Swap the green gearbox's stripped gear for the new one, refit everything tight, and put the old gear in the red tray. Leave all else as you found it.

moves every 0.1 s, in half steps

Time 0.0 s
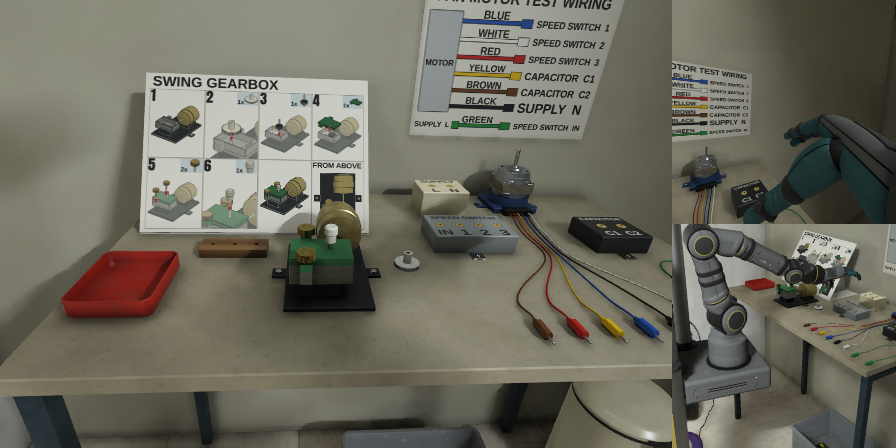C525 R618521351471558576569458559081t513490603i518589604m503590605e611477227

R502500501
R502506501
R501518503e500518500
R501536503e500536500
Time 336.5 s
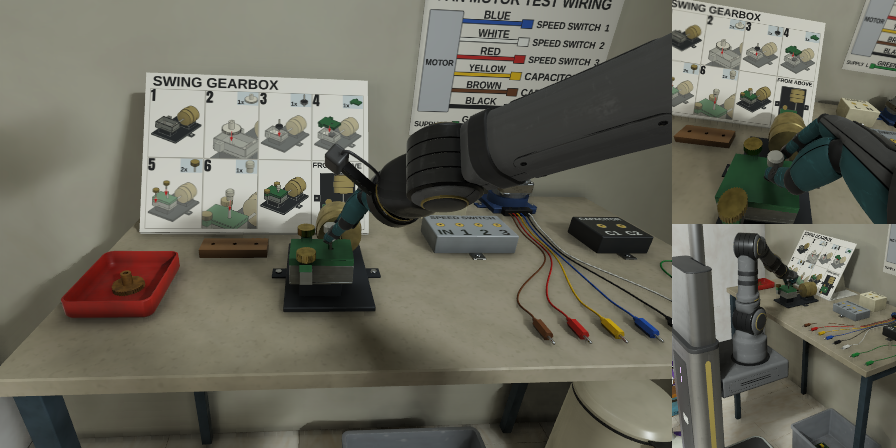C525 R497560367443580518524495597003t514529604i513551606m505538553e570494281

Rt501499499i500501499
Rt501499499i500502499
Rt501493499i500508499m500499502
Rt500485500i500515500m500500504
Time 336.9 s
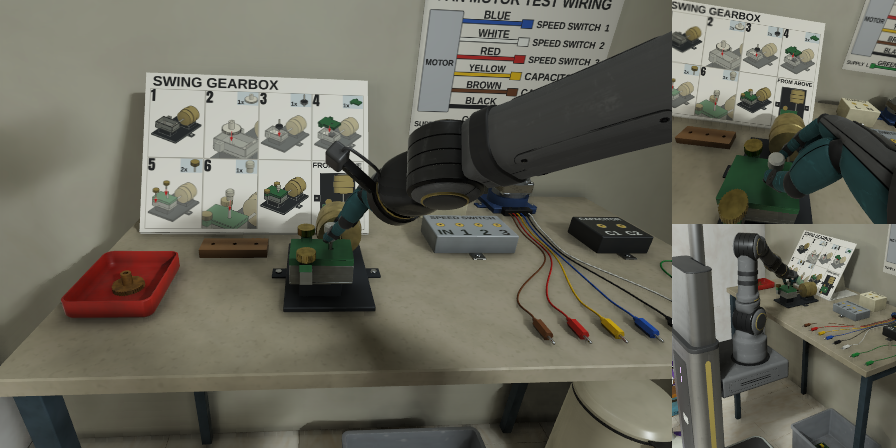C525 R497560367442580518524495597008t514525604i513555605m505537553e570494281

Rt499480500i500519500m500498505
Rt498481500i500518500m500499506
Rt499488500i500510500m500500505
Rm500501504
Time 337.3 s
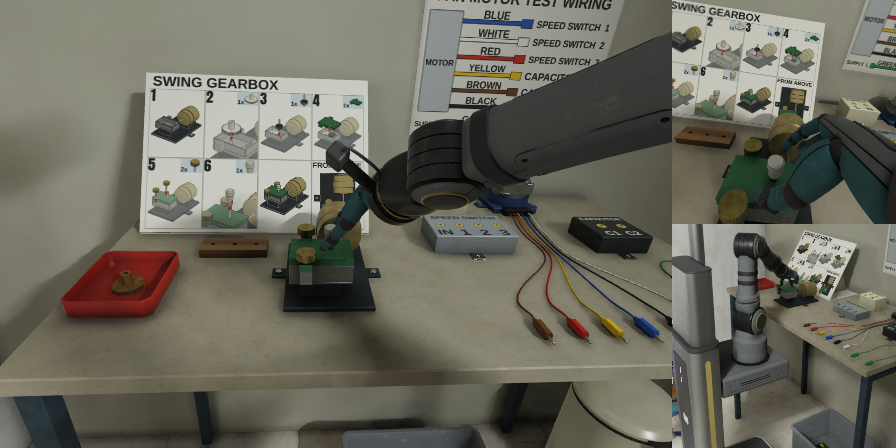C525 R497560367442580518524495597038t513505604i513575605m505536560e570494281

hold
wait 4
R502498501
R503494499
R506490499
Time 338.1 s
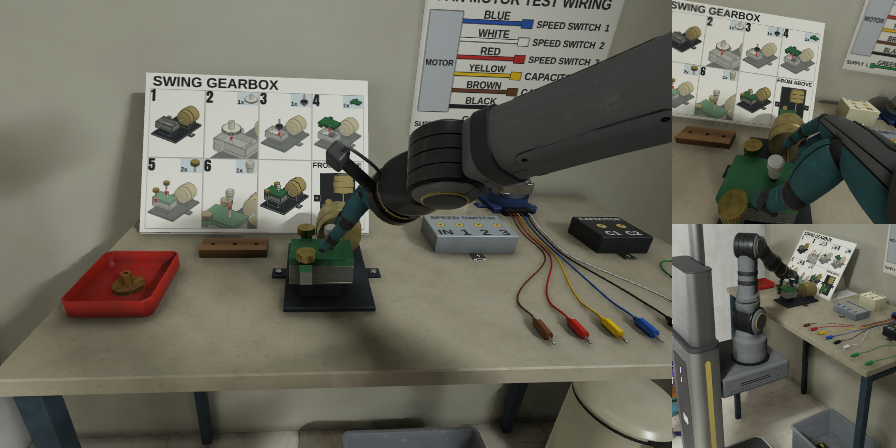C525 R497559367442580518524495597041t513503604i513576605m505537562e570494281

R508484498
R513478499
R515468496
R517460490499500502500
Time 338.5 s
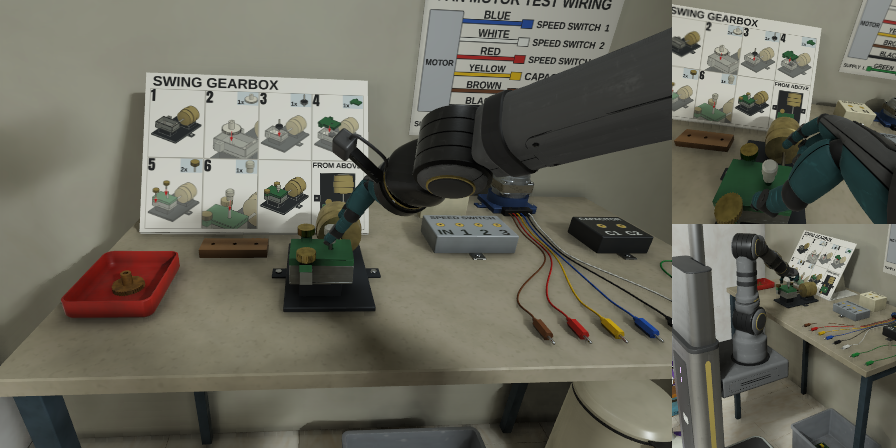C525 R499556367442580518524495597041t513503604i513576605m505537562e572494279

R521446480498500503500
R530432467497500505500
R532420457495500507500
R533418450495500507500
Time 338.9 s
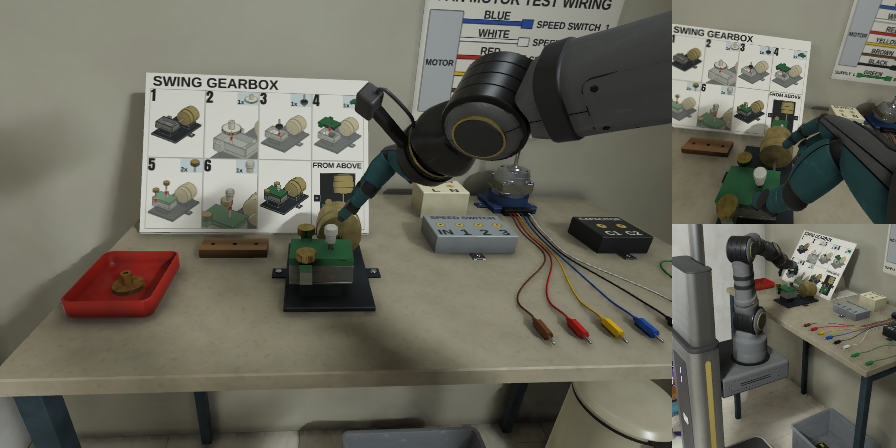C525 R503545361440578517524497597041t513503604i513576605m505537562e579495271

R529426452495500507500
R523442463497500505500
R517460475
R510480490499498502500
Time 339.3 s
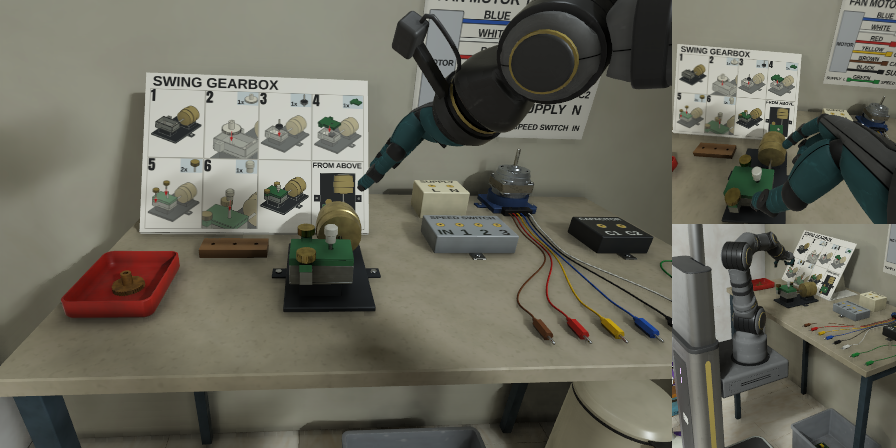C525 R507533354438577516524500597041t513503604i513576605m505537562e586497264

hold
R502498501
hold
hold
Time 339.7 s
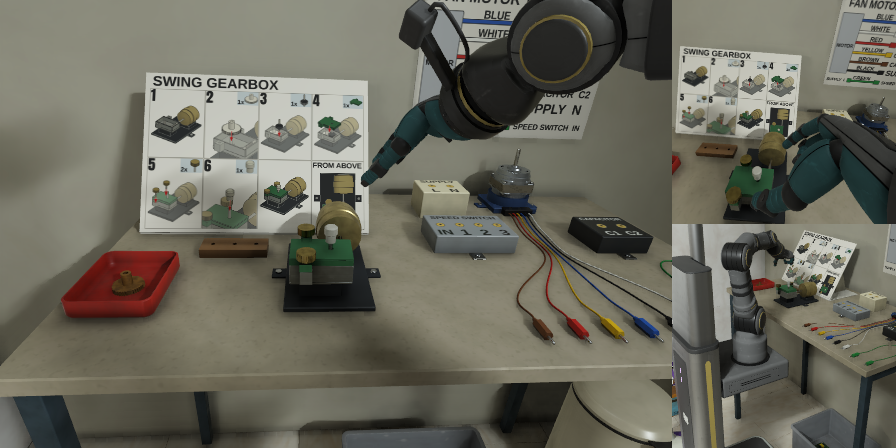C525 R508532353437576515524500597041t513503604i513576605m505537562e587497263

hold
hold
hold
hold
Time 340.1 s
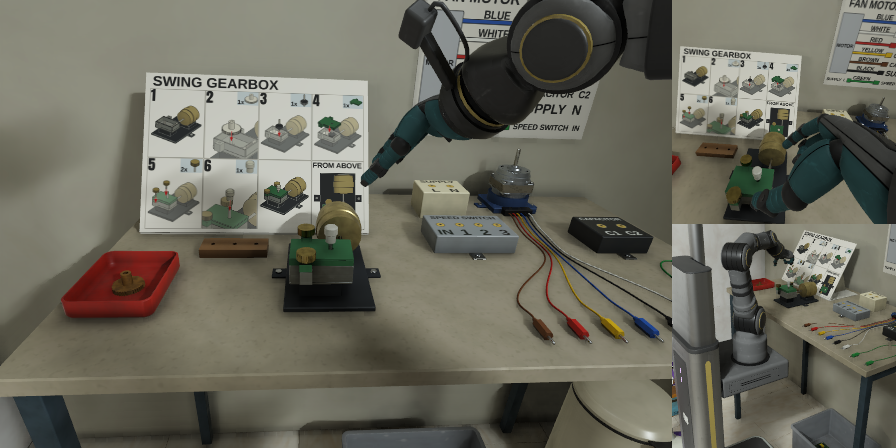C525 R507532353437576515524500597041t513503604i513576605m505537562e587497263

hold
hold
hold
hold
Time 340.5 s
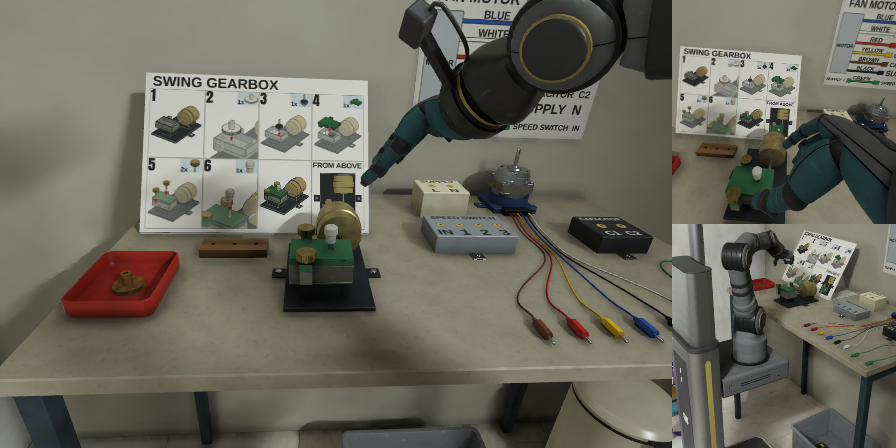C525 R507532353437576515524500597041t513503604i513576605m505537562e587497263

done
